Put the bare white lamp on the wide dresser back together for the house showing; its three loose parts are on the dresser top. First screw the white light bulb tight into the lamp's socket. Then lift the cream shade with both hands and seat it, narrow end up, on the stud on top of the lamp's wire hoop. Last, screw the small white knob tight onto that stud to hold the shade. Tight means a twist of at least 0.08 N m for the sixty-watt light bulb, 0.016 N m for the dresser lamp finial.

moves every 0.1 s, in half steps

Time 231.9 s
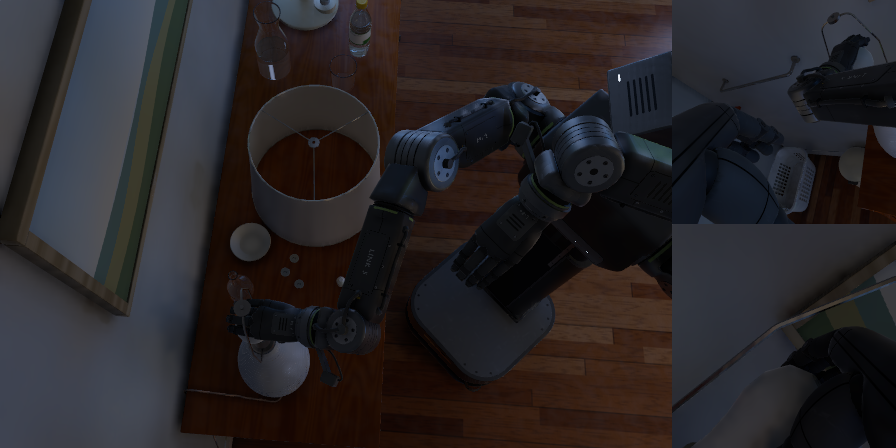C568 R464757305456587520411455499069t512499604i518580605m503580606r490580603l477581589e532715367 L549697322500600500576500565081t513510603i518411604m503411605r489410602l476412586e638677321

R507498507500454500500
R504498507499452499500e460494579
R504498504499452499500e458508578
R504498504499452499500e453524582
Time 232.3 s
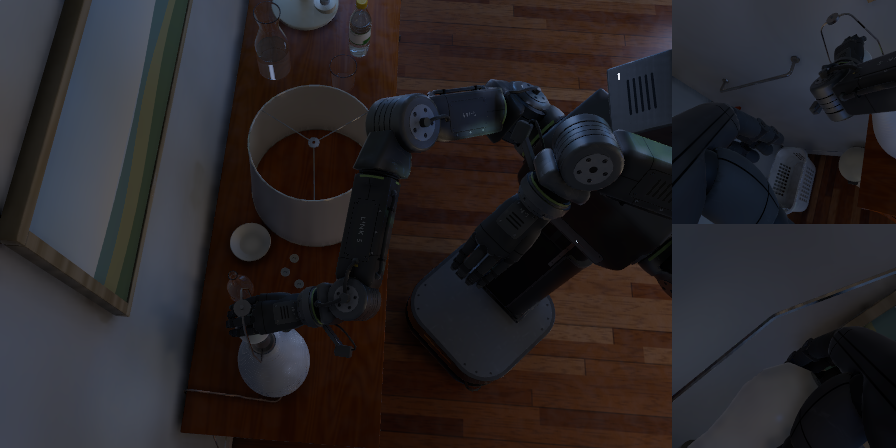C568 R464757306452588506415455474069t512499604i518580605m503580606r490580603l477581589e525714382 L549697322500600500576500565081t513510603i518411604m503411605r489410602l476412586e638677321

R504498504500452500500e453536580
R501498507499452501500
R501498507499454501500
R501498507497454500500
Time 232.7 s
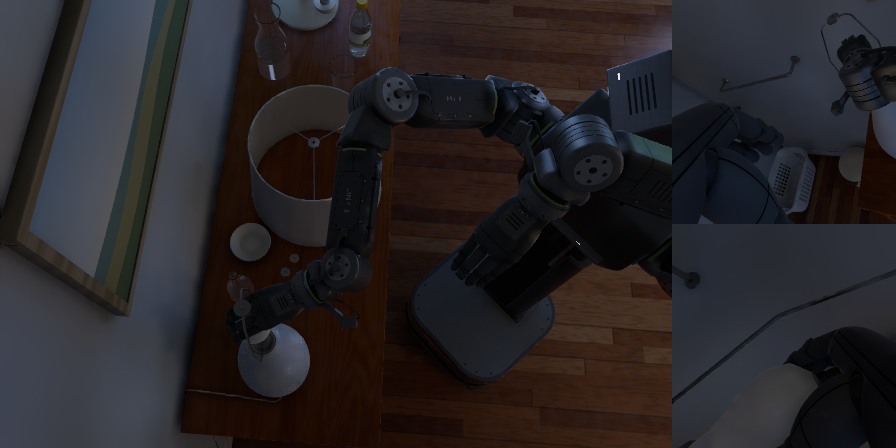C568 R464757306452587492426455451069t512499604i518580605m503580606r490580603l477581589e518718395 L549697322500600500576500565081t513510603i518411604m503411605r489410602l476412586e638676321

R504496504499462499500
R503498503500476500500
R503498500500490500500
hold
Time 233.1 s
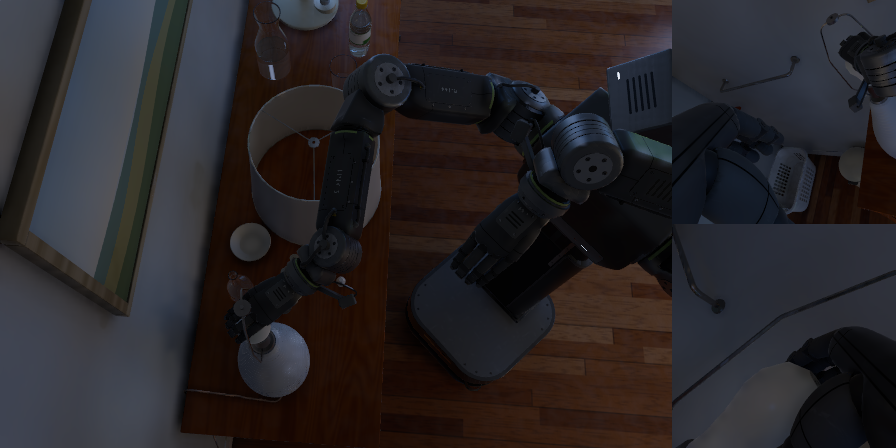C568 R464757306454587484435455439069t512499604i518580605m503580606r490580603l477581589e516720401 L549697322500600500576500565081t513510603i518411604m503411605r489410602l476412586e638676321

Rt500505500i499493501m500496500r500496500l500498501
Rl500493502
Rt500505500i500494500m500496500l500493502
Rt500505500i500501500m500499500r500496500l500497501
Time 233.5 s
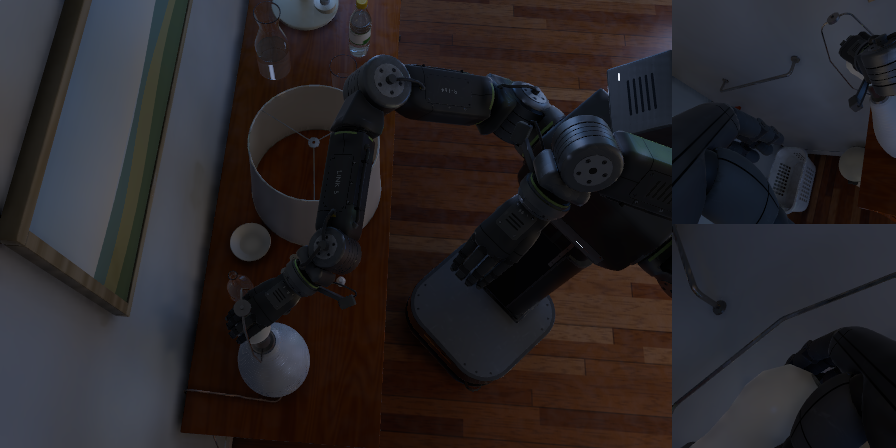C568 R464757306454587484435455439061t512503605i518576605m503577606r490577603l477575591e516720401 L549697322500600500576500565081t513510603i518411604m503411605r489410602l476412586e638676321

Rt500501500i500499500r500495500l500499500
Rt500505500i500497500m500499499
Rt501510500i500493500m500497499
Rt501513500i500492501m500496500
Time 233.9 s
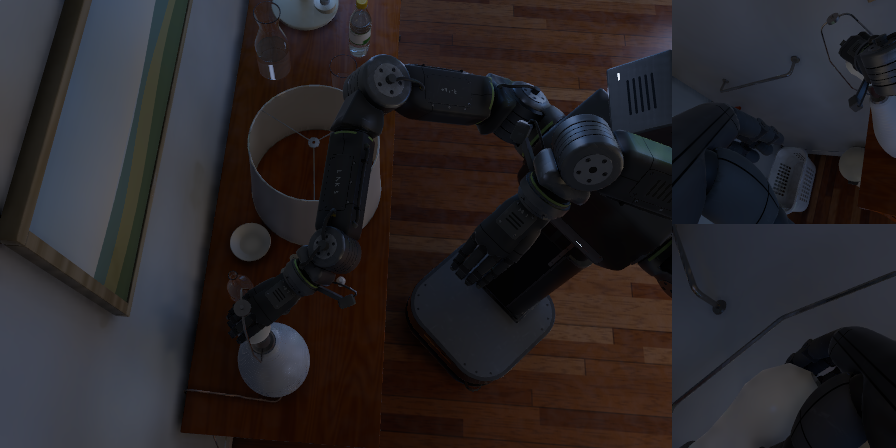C568 R464757306454588484435455439058t513507605i518577605m503577605r490572603l477574591e516720401 L549697322500600500576500565081t513510603i518411604m503411605r489410602l476412586e638676321

R506498500500508500500
R504498499500524500500t501513499i499490500m500494500r500497500l500497500
R504498496500538500500
R506498495500546500500t500512499
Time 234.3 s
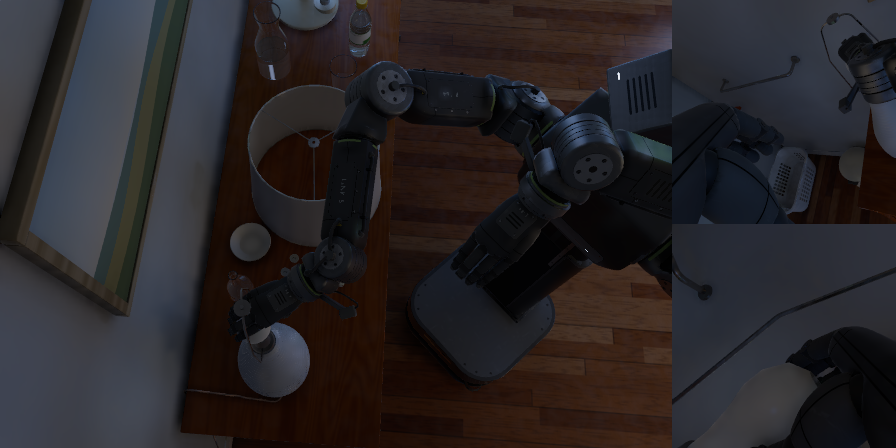C568 R464757306453588491426455449057t513507605i518576605m503576605r490571603l477571591e517719398 L549697322500600500576500565081t513510603i518411604m503411605r489410602l476412586e638676321

R506498495501546501500
R504498496501548501500e522496429
R504498496500548503500
R504498496500548503500
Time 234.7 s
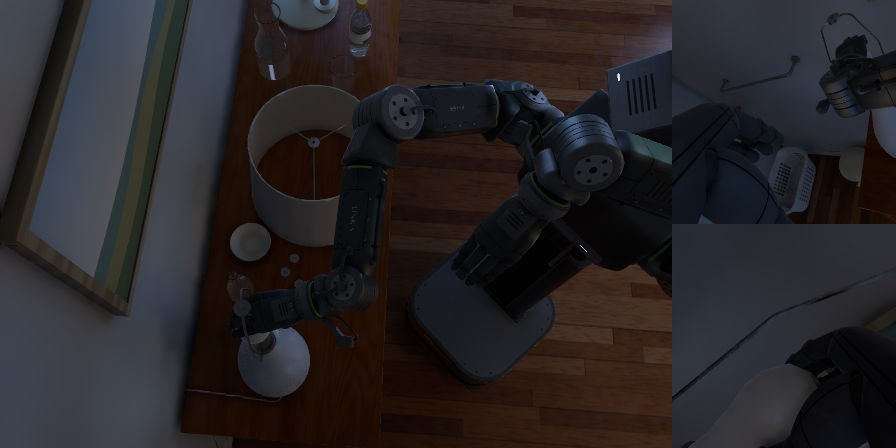C568 R464757306452588505415455473057t512507605i518576605m503576605r490570603l477571591e520719386 L549697322500600500576500565081t513510603i518411604m503411605r489410602l476412586e638677321

R504500496500546500500e530504419
R503500497500548500500e540502416
R503500497501548501500e553498407
R503500497501548501500e565504399
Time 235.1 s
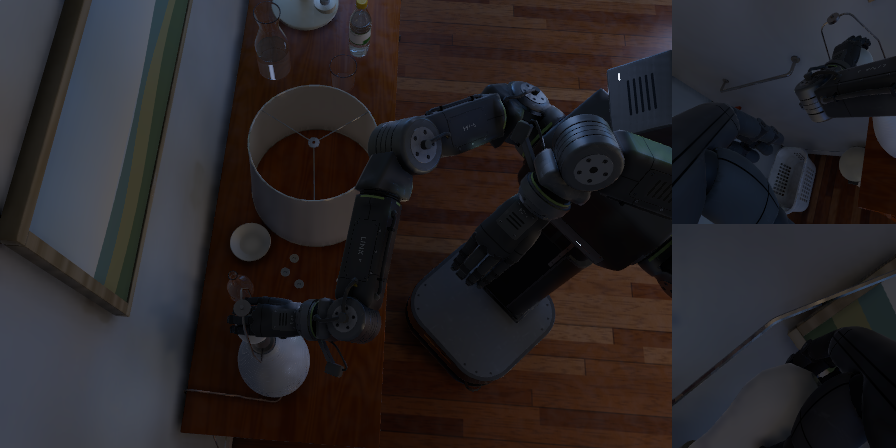C568 R464757305456588519410455498057t512507605i518576605m503576605r490570603l477571591e527719372 L549697322500600500576500565081t513510603i518411604m503411605r489410602l476412586e638677321

R503498497501538501500t500507500i500495500m500498500r500499500e560508414
Rt500499500i500499500m500499500r500499500
R504498499i500501500m500501500r500501500l500501500
R504498502499502501500t500498500i500501500m500501500r500502500l500502500
